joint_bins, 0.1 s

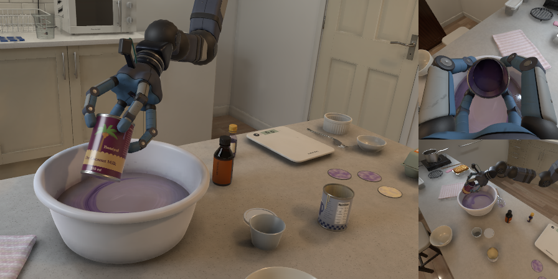R joints 41 28 83 0 -53 135, 505 -432 1125, 65 -55 -53, -74 -29 -60, 63, tips 0 -39 146, 39 1 146, -1 39 146, -39 0 146. Torso joints 629. Base. Camera 1186 -573 1405, -83 40 -38, 40 91 6

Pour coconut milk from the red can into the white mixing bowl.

128 128 127 128 129 128 82 128 128 128 128 128 128 128 128 128 128 128 128 128 128 128 128
